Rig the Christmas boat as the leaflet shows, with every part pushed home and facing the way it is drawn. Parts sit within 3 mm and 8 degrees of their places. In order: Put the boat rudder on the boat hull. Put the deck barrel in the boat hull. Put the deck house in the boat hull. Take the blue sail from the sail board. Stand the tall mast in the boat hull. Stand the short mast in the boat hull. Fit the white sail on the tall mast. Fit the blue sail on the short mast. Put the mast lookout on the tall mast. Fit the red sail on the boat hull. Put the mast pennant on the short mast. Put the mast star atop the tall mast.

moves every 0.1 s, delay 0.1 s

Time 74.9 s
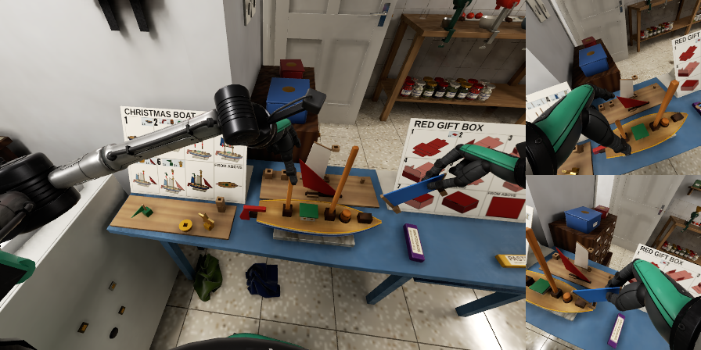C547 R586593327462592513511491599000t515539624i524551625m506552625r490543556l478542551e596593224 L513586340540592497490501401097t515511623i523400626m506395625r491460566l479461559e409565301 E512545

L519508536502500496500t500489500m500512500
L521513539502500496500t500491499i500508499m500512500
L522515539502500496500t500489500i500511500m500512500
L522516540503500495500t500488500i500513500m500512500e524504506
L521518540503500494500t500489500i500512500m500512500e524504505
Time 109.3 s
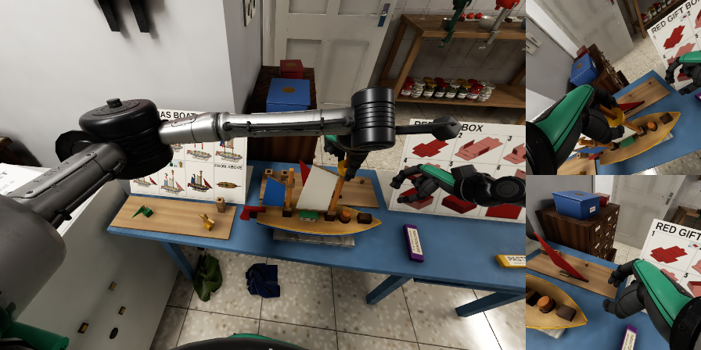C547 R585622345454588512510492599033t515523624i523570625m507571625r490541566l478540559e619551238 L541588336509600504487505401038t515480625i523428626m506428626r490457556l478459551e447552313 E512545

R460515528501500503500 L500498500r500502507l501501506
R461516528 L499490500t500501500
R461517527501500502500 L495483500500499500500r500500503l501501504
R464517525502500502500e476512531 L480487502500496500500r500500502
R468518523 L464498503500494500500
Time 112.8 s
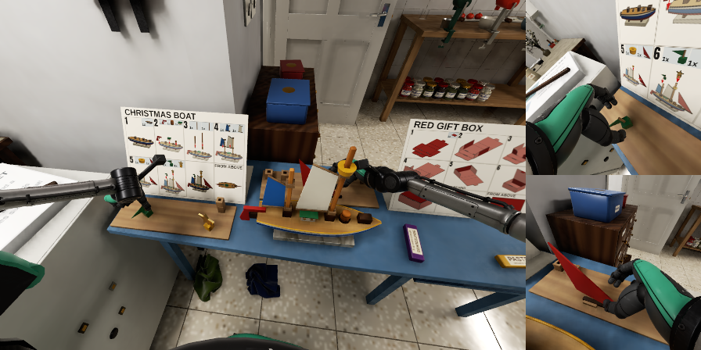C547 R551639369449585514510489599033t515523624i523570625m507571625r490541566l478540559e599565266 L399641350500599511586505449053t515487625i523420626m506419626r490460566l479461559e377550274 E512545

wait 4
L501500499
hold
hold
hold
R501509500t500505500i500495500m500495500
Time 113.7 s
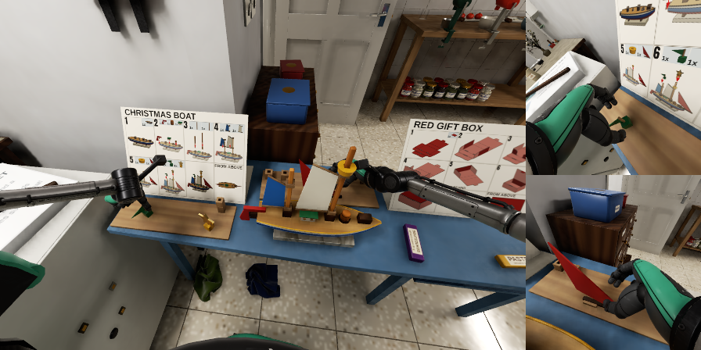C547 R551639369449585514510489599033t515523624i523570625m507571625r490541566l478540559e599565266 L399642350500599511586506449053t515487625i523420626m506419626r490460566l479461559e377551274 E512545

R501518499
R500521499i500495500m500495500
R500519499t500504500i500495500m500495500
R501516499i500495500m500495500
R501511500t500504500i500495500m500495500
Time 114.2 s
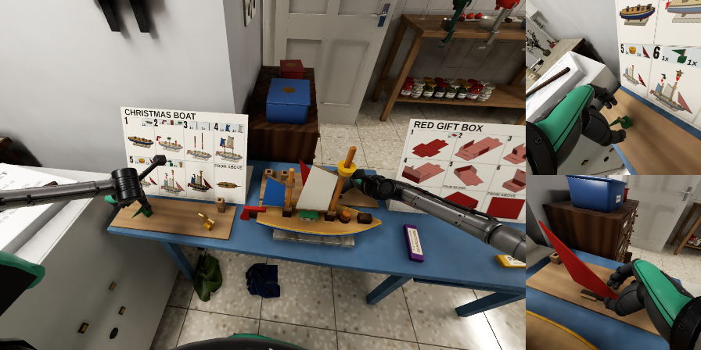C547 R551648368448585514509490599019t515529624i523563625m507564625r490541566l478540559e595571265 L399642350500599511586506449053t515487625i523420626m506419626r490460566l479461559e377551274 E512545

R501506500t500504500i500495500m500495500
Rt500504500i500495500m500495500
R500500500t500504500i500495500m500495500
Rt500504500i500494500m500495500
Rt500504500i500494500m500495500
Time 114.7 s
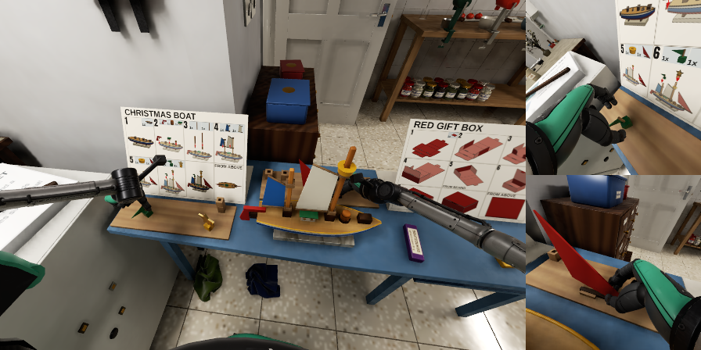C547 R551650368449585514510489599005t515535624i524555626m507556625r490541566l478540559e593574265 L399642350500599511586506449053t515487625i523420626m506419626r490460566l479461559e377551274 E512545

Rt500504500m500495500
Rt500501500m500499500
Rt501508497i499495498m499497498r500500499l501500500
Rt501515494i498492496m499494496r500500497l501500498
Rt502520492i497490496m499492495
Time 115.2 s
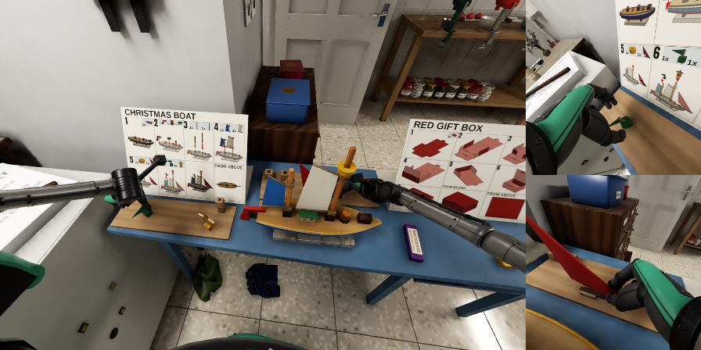C547 R551650368449585514510489599000t515537624i524551626m506552625r490541566l479540559e593574265 L399642350500599511586506449053t515487625i523420626m506419626r490460566l479461559e377551274 E512545

Rr500500497l501500497
Ri497489496m499492496r500500497
R500498500r500500497l500500498
R500493500r500500497l500500498
R501486499
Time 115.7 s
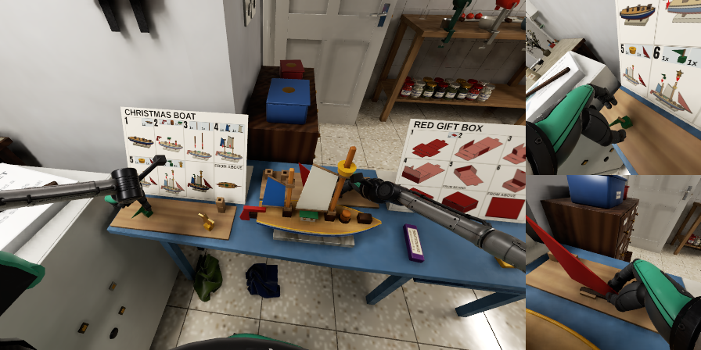C547 R551649368449585514510489599000t515538624i524551626m506551625r490540561l479540555e593574265 L399642350500599511586506449053t515487625i523420626m506419626r490460566l479461559e377551274 E512545

R505478495r500501497l500501498e518478499
R512474488 L500499500
R520470480 L500499500
R527468473r499501498l500501498
R531469468
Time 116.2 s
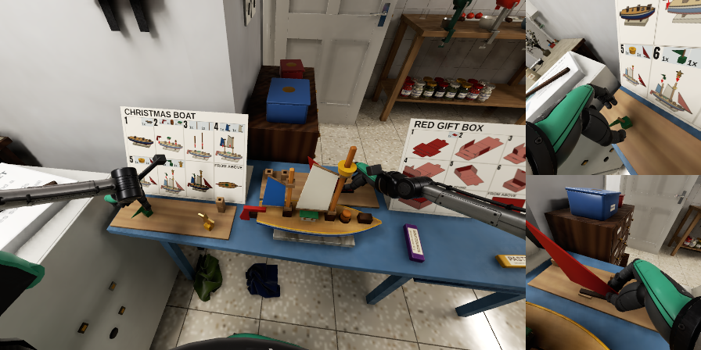C547 R558636362449585515510489599000t515538624i524550626m506551625r490541558l479541552e604563261 L399642350500599511586506449053t515487625i523420626m506419626r490460566l479461559e377550273 E512545

R533472465499500501500
R534474465e524481460
R535478465499500500500
R536483463
R537490463
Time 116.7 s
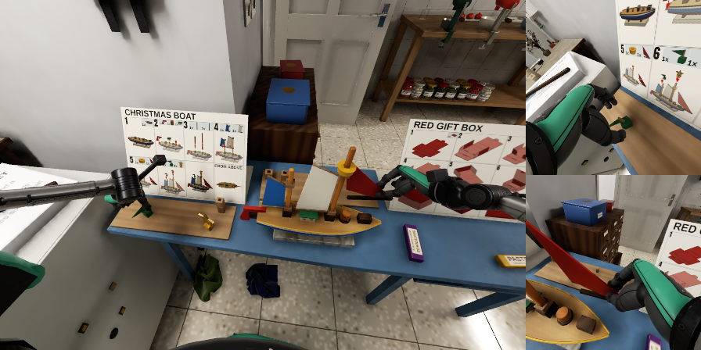C547 R577623344449585515511490599000t515538624i524550626m506551625r490542556l478542551e618552240 L399642350500599511586506449053t515487625i523420626m506419626r490460566l479461559e377551274 E512545

R534501466500500501500
R528512472
R518518483
R509518493
R503512498
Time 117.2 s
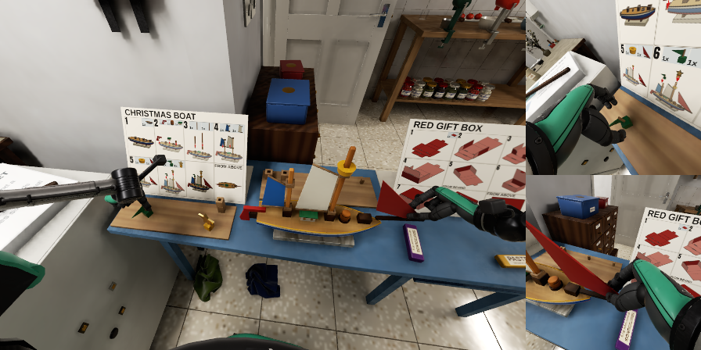C547 R592627330449584515512490599000t515538624i524550626m506551625r490542556l478542551e621551224 L399642350500599511586506449053t515487625i523420626m506419626r490460566l479461559e377551274 E512545

R501506499
hold
hold
hold
R499500501498502501500
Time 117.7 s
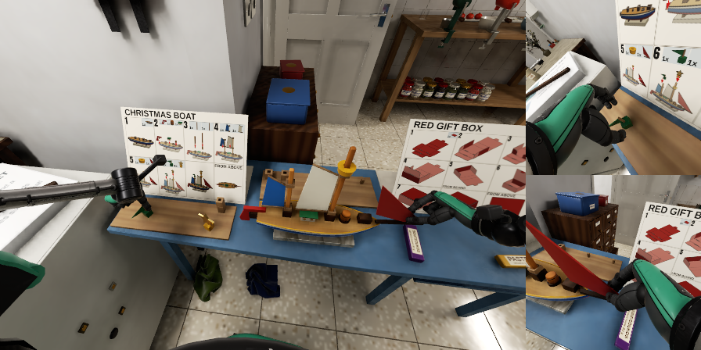C547 R592629329448584515511490599000t515538624i524550626m506551625r490542556l478542551e621553225 L399642350500599511586506449053t515487625i523420626m506419626r490460566l479461559e377551274 E512545

R498500502497503501500
R497500502497504502500
R497500501497504502500
R498500501498502501500
hold
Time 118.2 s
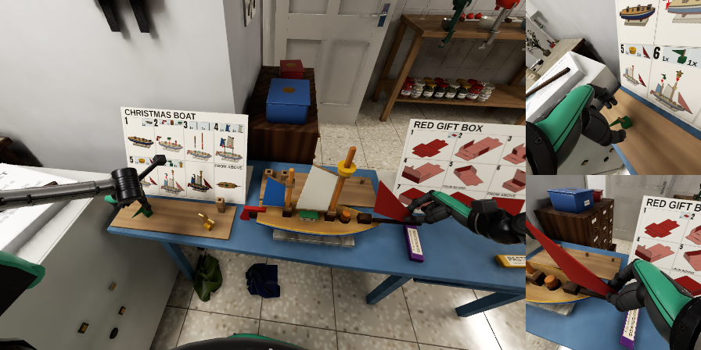C547 R591630330447584514517495598000t515538624i524550626m506551625r490542556l478542551e621551226 L399642350500599511586506449053t515487625i523420626m506419626r490460566l479461559e377551274 E512545

hold
Ri496489495m500493497r500501500
hold
hold
R499499500
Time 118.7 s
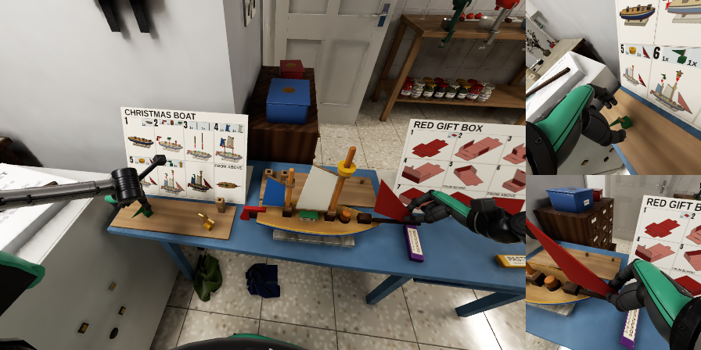C547 R591630330447584513517495598000t515538624i522550626m507551625r490543556l478542551e621551226 L399642350500599511586506449053t515487625i523420626m506419626r490460566l479461559e377551274 E512545

R496499500499500500500
R495500500
R494500501
R494500501
R494499501
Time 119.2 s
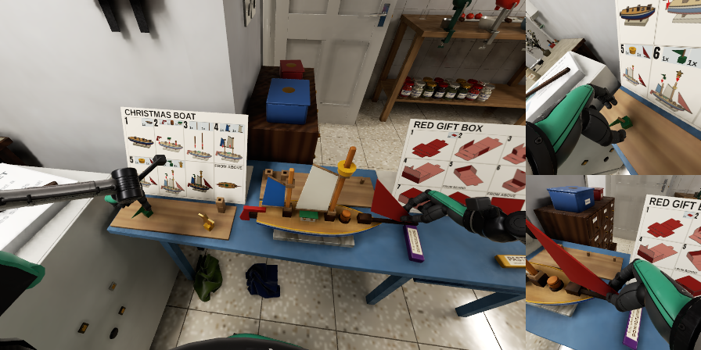C547 R589630330447584513517496598000t514538624i522550626m507551625r490543556l478542551e621551227 L399642350500599511586506449053t515487625i523420626m506419626r490460566l479461559e377551274 E512545

R494499500
R494500500
R495500500
R495500501
R495499501
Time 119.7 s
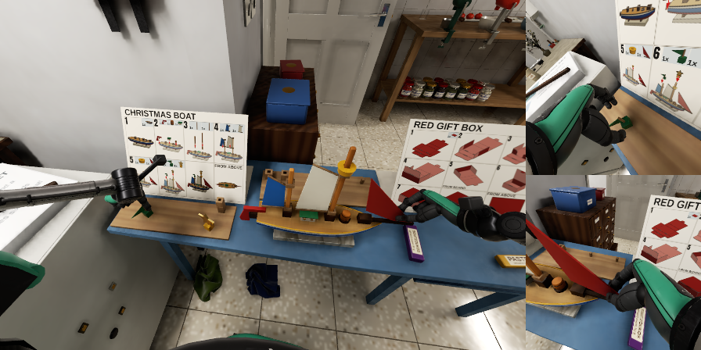C547 R586630330447584513517496598000t514538624i522551626m507551625r490543556l478542551e621551228 L399642350500599511586506449053t515487625i523420626m506419626r490460566l479461559e377551274 E512545

R494499500
R494500500i499490496m499493496
R494500501e500497504
R495500501e500497505
R495499501
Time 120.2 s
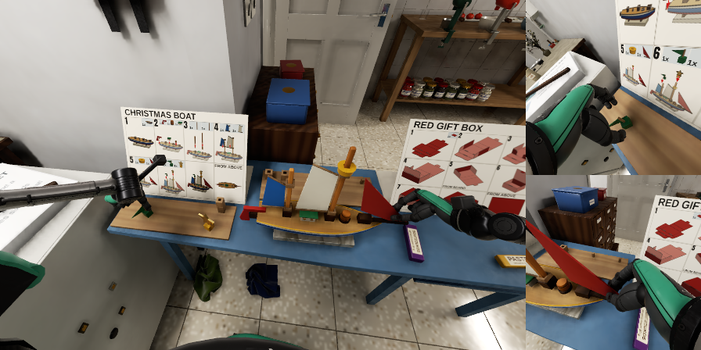C547 R582630331447584513517496598000t515538624i523551626m506551625r490543556l478542551e621550229 L399642350500599511586506449053t515487625i523420626m506419626r490460566l479461559e377551274 E512545

R496500500
R497499500500500501500
hold
hold
hold
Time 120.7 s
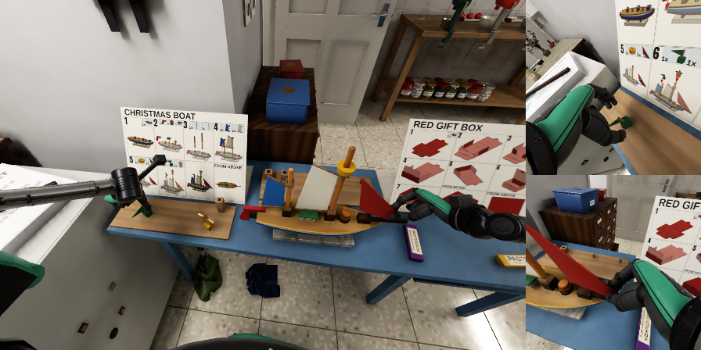C547 R581629331447584513518496598000t514538624i524550626m506551625r490543556l478542551e621550230 L399642350500599511586506449053t515487625i523420626m506419626r490460566l479461559e377550274 E512545

R497501500t501510497i499495498m500496498 L499507500t500495500i500505500m500506500
R496501500t501500500i500499500m500499500 L499515500
Rt500499500i500501500m500501500 L500518501500500499500t500495500i500505500m500506500
R497500500500500500500t500499500i500502500m500502500 L499517501t500496500i500506500m500506500
Rt500499500i500503500m500502500 L500515500501501499500t500496500i500506500m500506500
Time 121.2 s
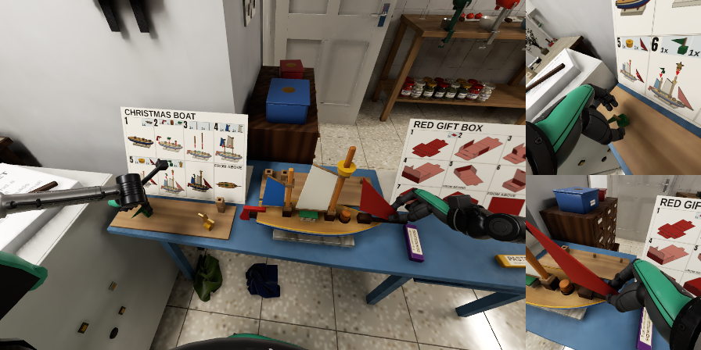C547 R581630331446583513518496598001t514536624i524551626m507552625r490543556l478542551e621550230 L399648350501599511586505449042t515482625i523425626m506426626r490460566l479461559e378553275 E512545

Rt501498500i501506501m500503500 L500512500t500496500i500506500m500506500
Rt501492500i501515500m500510500r500499502l500500502 L500510500t500495500i500506500m500506500
Rt501491500i501517499r500498506l500499503 L500508500t500495500i500506500m500506500
Rt501495500i500510499l501498506 L500504500t500495500i500506500m500506500
Rt500501500i500503499 Lt500495500i500506500m500506500
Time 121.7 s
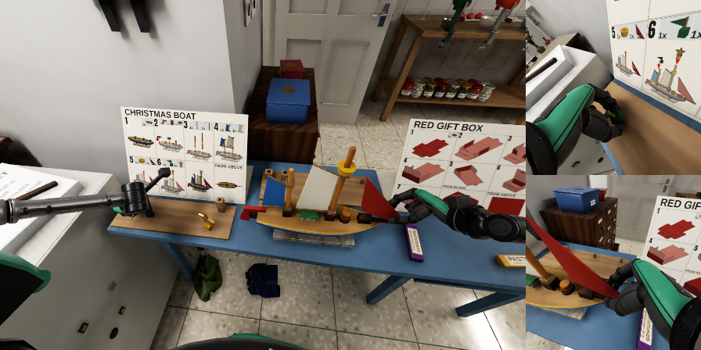C547 R581630331447584513518496598020t515527624i524564625m507562625r490541560l478541553e621550230 L399654351501599511585505448026t515475625i523435626m506436626r490460566l479461559e380556276 E512545

Rt500503500r500500502l500500503 Lt500494500i500506500m500506500
Rr500500502l500500502 Lt500499499i500507499m500504499
Rr500500502 Lt500494498i500503498m500503498
Rr500500502 Lt501487497i499504498m500505497r500500498l500500498
Rr500500502l500500501 Lt501481495i499505498m500506497r500500497
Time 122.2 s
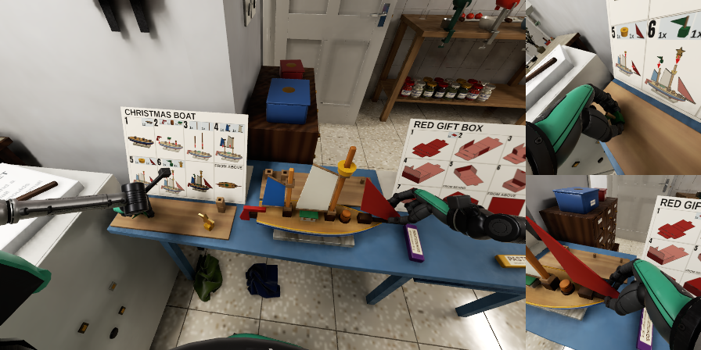C547 R581630331447584513518496598019t515530624i524564625m507563625r490541564l478540558e621550230 L399654351501599512585505448019t515474624i524440625m506441625r490460566l479461559e380556276 E512545

Lt501483495r500500497l501500497
R500498500t500497500i500503500m500504500 L500498500t501484496i499508498m499508497r500500497
R500492500t500494500i500505500m500506500 L503490499500501500500r500500497l501499497
R500483500t500495500 L507482499500502500500t501485496r500500497
R501474499 L517475498500504500500
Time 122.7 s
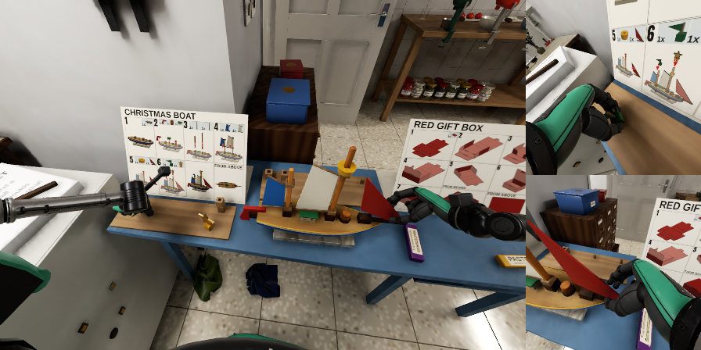C547 R581627331447584513518496598027t515526624i524568625m507568625r490541566l478540559e621549229 L400651350501599512585505448018t515472624i524440626m506440626r490460561l479460555e380555276 E512545

R505469499500500499500 L528471497500507500500r500499497l500500498
R518470497500499497500 L535468496500509500500
R531475496500498495500 L540467496500511500500
R540483495500497495500 L543468495499513500500r499499498l500499499
R543492494500497494500 L544469496499513500500
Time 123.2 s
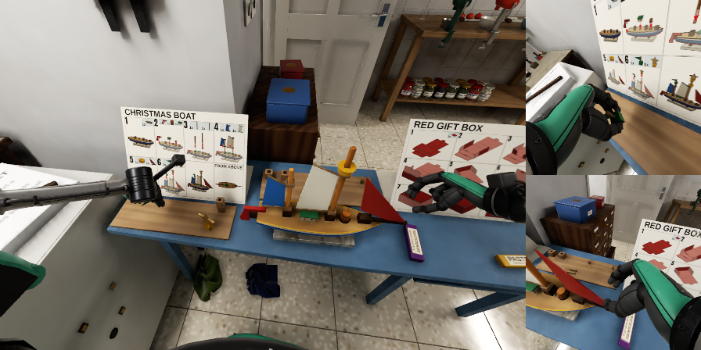C547 R591613330451586512516495599030t515524624i524569625m507569625r490541566l478540559e623544223 L418634349503599512575505435018t515472624i524440626m506440626r490459558l479460553e378551275 E512545

R541500494500497494500 L544470496500514500500e503495508
R537505495500498495500 L544470496500515500500t502484496i498508497r500498499l500499499
R527508497500499497500 L545471496500515500500
R517510498500499498500 L545472495500515499500
R508508499 L545472495500515499500
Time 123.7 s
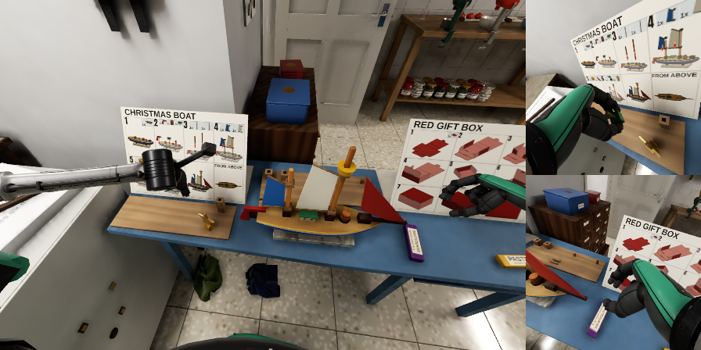C547 R610614327458590510511494599030t515524624i524569625m507569625r490541566l478540559e623543220 L442618346506599510555505417018t515472625i523440626m506441626r490457556l478458551e380550279 E512545

R504503500500500499500 L545472496500516500500
L546472496499516500500
R500500500 L546472495499515500500
L547473495500515500500e519499523
L547474495500515500500e522498524
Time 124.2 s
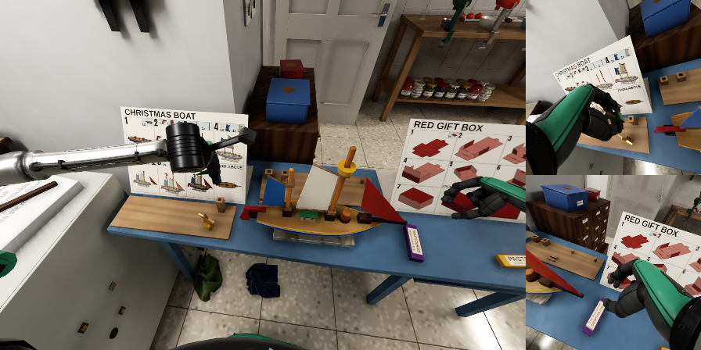C547 R611616327459591510511494599030t515524624i524569625m507569625r490541566l478540559e623544220 L467603343508599507528505404018t516472625i523440625m506441626r490457556l478458551e387552288 E512545

L547474495500514500500e524498524
L547475495500514499500
L547476495500513499500
L547478496500512500500
L546481496500511500500
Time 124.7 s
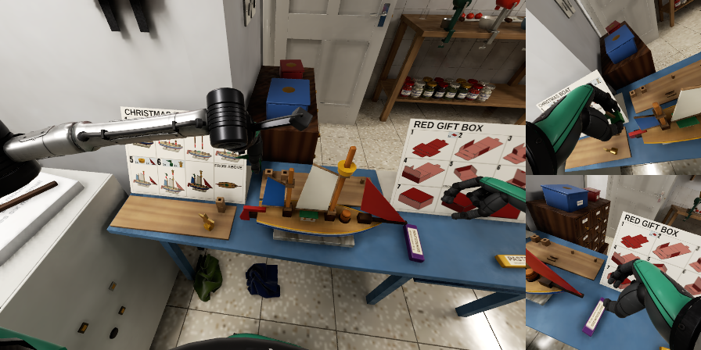C547 R611616327459591510511494599030t515524624i524569625m507569625r490541566l478540559e623544220 L493589341510599505502505400018t516472625i523440625m506441626r490457556l478458551e402551302 E512545

L542486495500509499500e532497516
L531494496500506499500e524497511
L520501498500504499500
L511504499
L505502499501501500500
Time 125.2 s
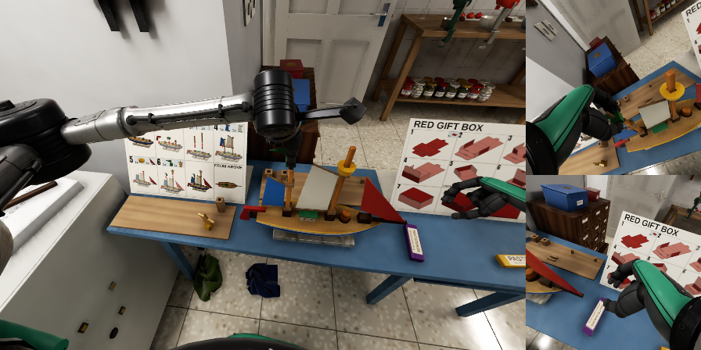C547 R611616327459591510511494599030t515524624i524569625m507569625r490541566l478540559e623544220 L510585339510599504490505401018t516472625i523440625m506441626r490457556l478458551e417550310 E512545

hold
hold
L500500500
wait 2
L499502500499500500500
L499504500
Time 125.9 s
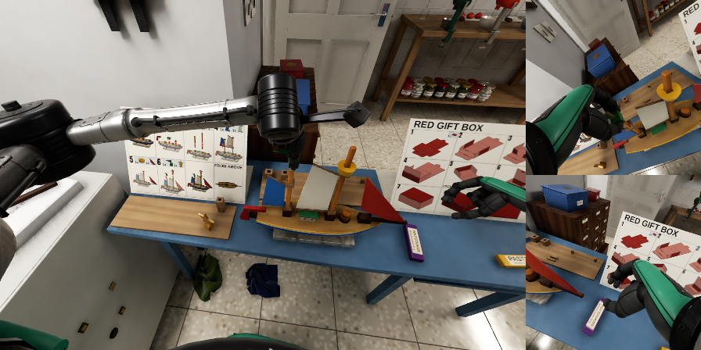C547 R611616327459591510511494599030t515524624i524569625m507569625r490541566l478540559e623544220 L512585339510599504489506401018t516472625i523440625m506441626r490457556l478458551e418550310 E512545

L499505501
L499505501
L500505500
L500505500
L500505500
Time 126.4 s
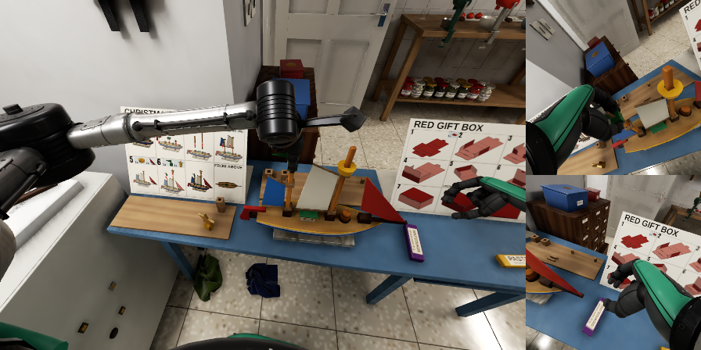C547 R611616327459591510511494599030t515524624i524569625m507569625r490541566l478540559e623544220 L511588339510599503489505401018t516472625i523440625m506441626r490457556l478458551e418551309 E512545

L500505500
L500506500
L500506499t500484495m500507497
L500505499
L500505500500501500500
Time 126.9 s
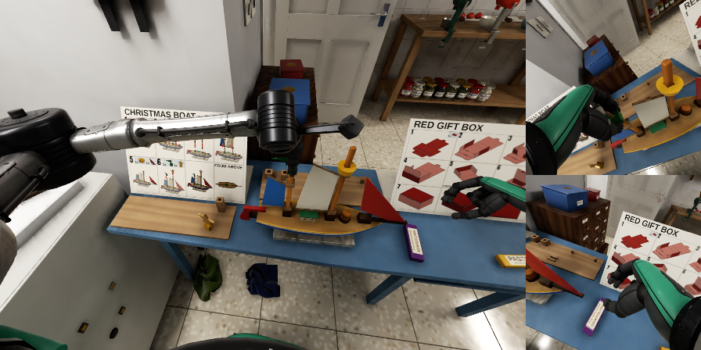C547 R611616327459591510511494599030t515524624i524569625m507569625r490541566l478540559e623544220 L511591339510599503489505401018t515472625i523440625m506441626r490457556l478458551e418553309 E512545

L499505500
L499505500
hold
hold
hold
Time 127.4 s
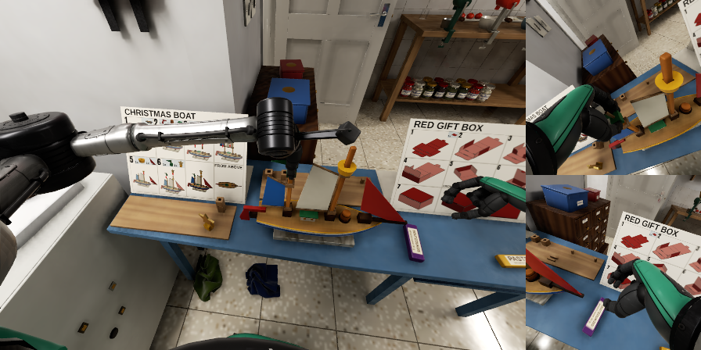C547 R611616327459591510511494599030t515524624i524569625m507569625r490541566l478540559e623544220 L511593339510599504488505401018t515472624i523440625m506440626r490457556l478458551e417554309 E512545

L500502500t501488497i499505498m500505498
L500503500t500496499i500502499m500502499
Lt500501500i500499500m500499500
Lt500501500i500499500m500499500
Lt500501500i500498500m500498500
Lt500502500i500498500m500498500
Lt500505500i500493500m500493500r500501501l500501501
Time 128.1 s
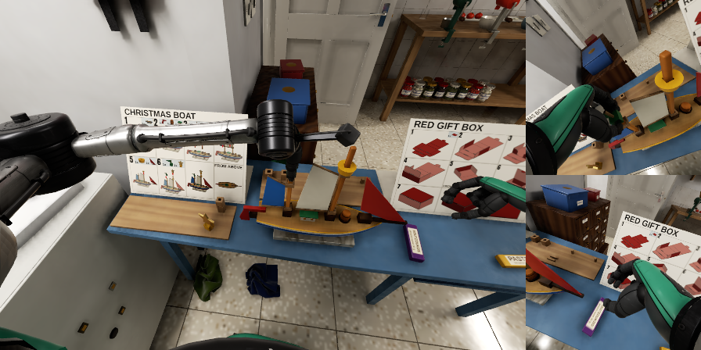C547 R611616327459591510511494599030t515524624i524569625m507569625r490541566l478540559e623544220 L511594339510599503488505401022t515474624i524438625m507438626r490457556l478458551e417554309 E512545

L500498500t500508500i500489500m500489500r500501502l500500503
L500490500t500505500r500502506l500501503
L499480500t500501500r500501504l501503504
L496471500r500503504l501502505e497486502
L491466500499501499500r500502503l500500503e491483500
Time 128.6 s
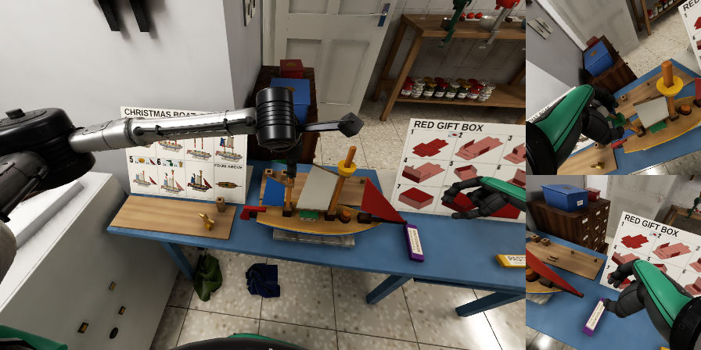C547 R611616327459591510511494599030t515524624i524569625m507569625r490541566l478540559e623544220 L511589339510599503488505401039t514480624i524427625m507427626r490459561l478461555e417553309 E512545

L475473499499503498500r500501503l500499503e472487491
L458485499499505497500e452494478
L449496500500506496500e443496467
L448504500499506495500r500499501l501501501e443495459
L450512499499507495500r500499501e447495452
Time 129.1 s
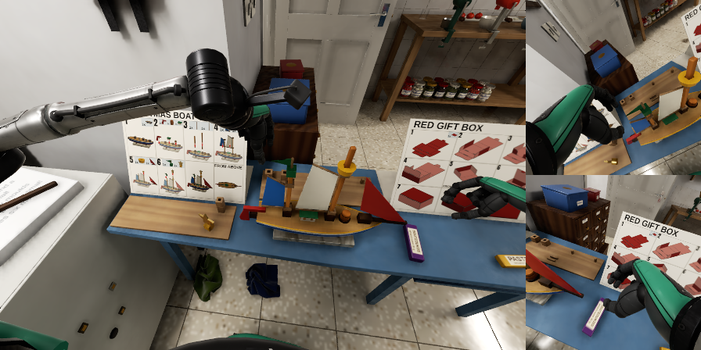C547 R611616327459591510511494599030t515524624i524569625m507569625r490541566l478540559e623544220 L493580339516599502481505402039t515480624i524427625m507427626r490461565l478460559e399547301 E512545

L453517500499507495500r500499501e452492448
L455523500499508495500e462487449
L457528500499508494500
L461533500499507494500
L465537500499507494500
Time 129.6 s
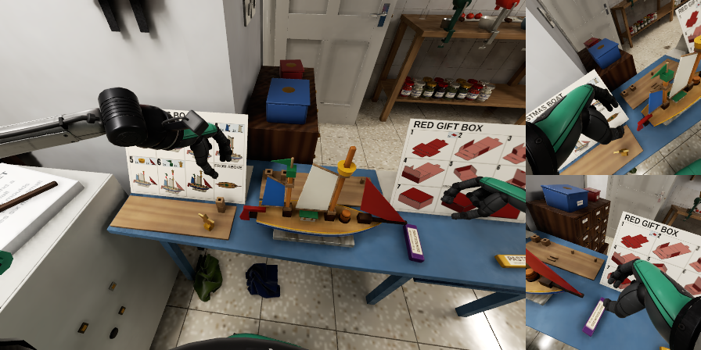C547 R611616327459591510511494599030t515524624i524569625m507569625r490541566l478540559e623544220 L468592339526596497468506406039t515480624i524427625m507427626r490460566l479461560e376542274 E512545

L469541501499508494500
L474544501499508494500
L480546501500507495500
L484547501500506496500
L489546500500505496500
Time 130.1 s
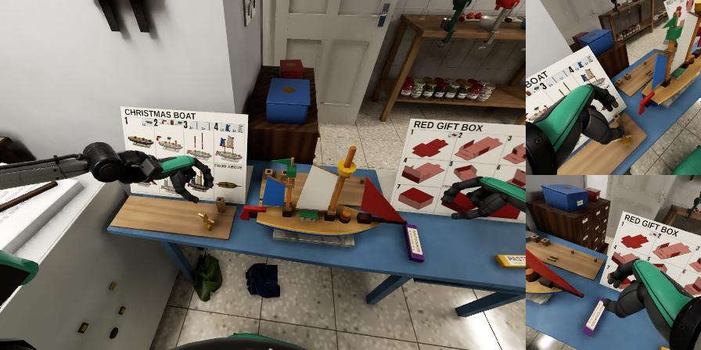C547 R611616327459591510511494599030t515524624i524569625m507569625r490541566l478540559e623544220 L454615338535593491455508411039t515480624i524427625m507427626r490460566l479461560e372540264 E512545

L493542500500504497500
L496533500500503498500
L498523500500503499500
L499513500500502499500
L500505500
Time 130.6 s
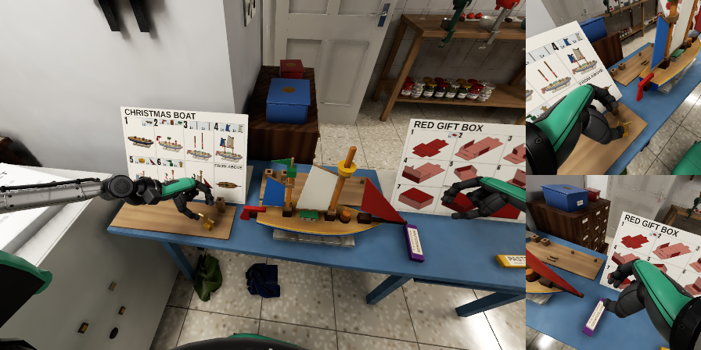C547 R611616327459591510511494599030t515524624i524569625m507569625r490541566l478540559e623544220 L452633338539591488450510414039t515480624i524427625m507427626r490460566l479461560e375547269 E512545

hold
L499500499
hold
L500500500
L500501500t500497500i500503500m500504499
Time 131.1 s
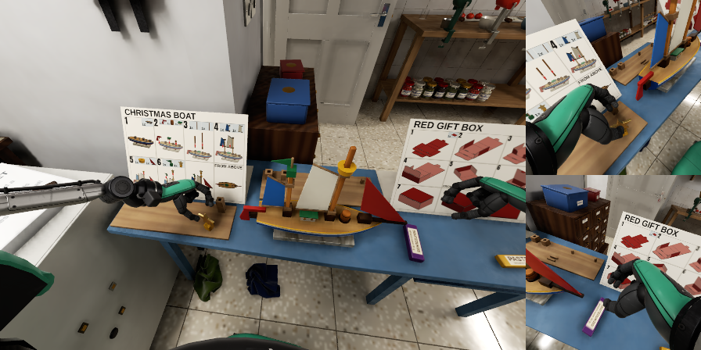C547 R611616327459591510511494599030t515524624i524569625m507569625r490541566l478540559e623544220 L452634338540591488450510414039t515480624i524427625m507427626r490460566l479461560e375548269 E512545

L500509500t500495500i500505500m500506499
L501517499t500495500m500506500
L501520499t500496500i500505500m500505500
L500518500t500496500i500505500m500505500
L500514500t500496500i500505500m500505500
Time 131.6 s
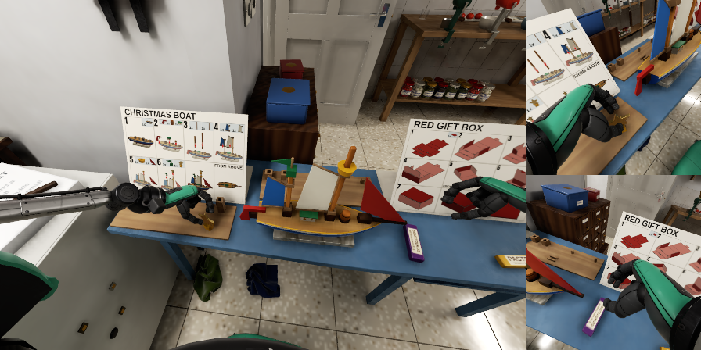C547 R611616327459591510511494599030t515524624i524569625m507569625r490541566l478540559e623544220 L452641338540591487450510414026t515474624i524433625m507434625r490460566l479461560e376552271 E512545

L500510500t500496500i500505500m500505500
L500506499t500496500i500505500m500505500
Lt500496500i500505500m500505500
Lt500495500i500505500m500505500
L500499500t500495500i500505500m500505500
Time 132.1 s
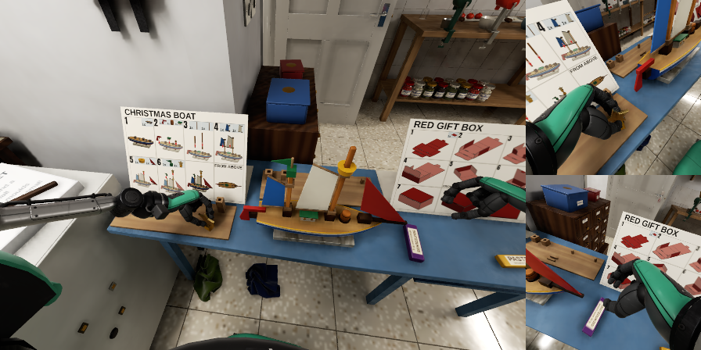C547 R611616327459591510511494599030t515524624i524569625m507569625r490541566l478540559e623544220 L452645338540591488450510414012t515468624i524441626m507442625r490460566l479461560e377555271 E512545

Lt500495500i500505500m500505500
Lt500495500i500506500m500505500
Lt500497499i500502499m500502499
Lt501489496i499505498m499504497r500500498l500499498
Lt502481492i498507496m499508495r500500497l500500497
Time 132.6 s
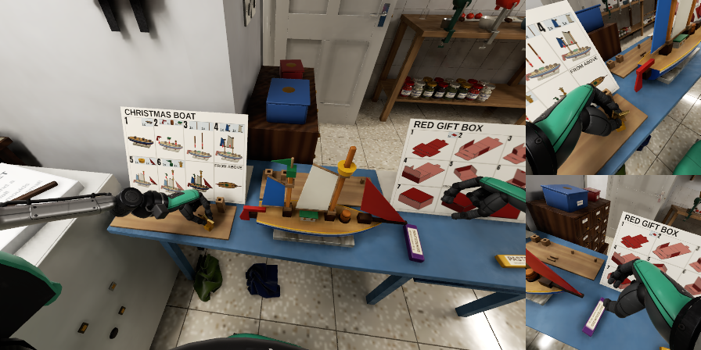C547 R611616327459591510511494599030t515524624i524569625m507569625r490541566l478540559e623544220 L452645338540591488450510414004t515464625i524446626m507447626r490460566l479461560e377555271 E512545

Lt502480492i498508496m499509495r500500497l501500497
L500500500i498510496m499510495r500500497l501500497
Lr500500497
L500498500r500500497l500500498
L500490500r500500497l500500498
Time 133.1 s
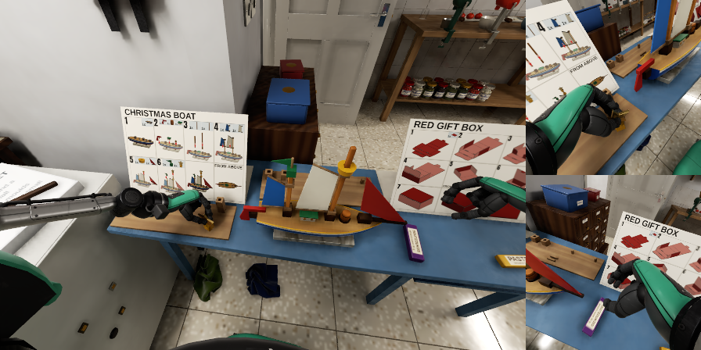C547 R611616327459591510511494599030t515524624i524569625m507569625r490541566l478540559e623544220 L452645338540591488450510414001t515462624i525447625m507447625r490460561l479461555e377555271 E512545

L501481499
L505470498500498499500r500499498l500499498
L509462496500497499500
L515457495500497500500
L520456493499497500500r499499499l500499499
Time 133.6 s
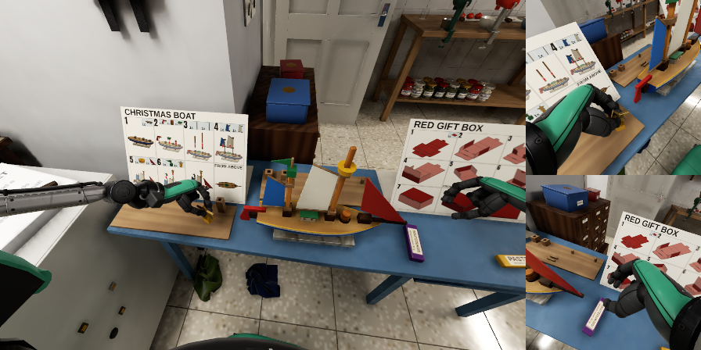C547 R611616327459591510511494599030t515524624i524569625m507569625r490541566l478540559e623544220 L454633337540591489452511413001t515462624i525447625m507447625r491459558l479460553e375547269 E512545

L525456492499496500500
L528457491500495499500
L531458491500494499500t503481493i497509496r500499499l500499499
L534460492500494500500
L536462493500495500500
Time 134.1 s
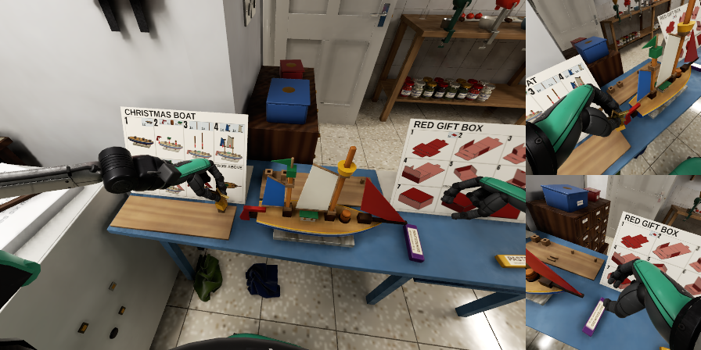C547 R611616327459591510511494599030t515524624i524569625m507569625r490541566l478540559e623544220 L469607333541591493460510409001t515462624i524447625m507447625r490458556l478458551e373542266 E512545

L537463494499495499500e509504521
L538464494499494499500e514504528
L539465495500494500500
L540467496500495500500
L541467498500495499500
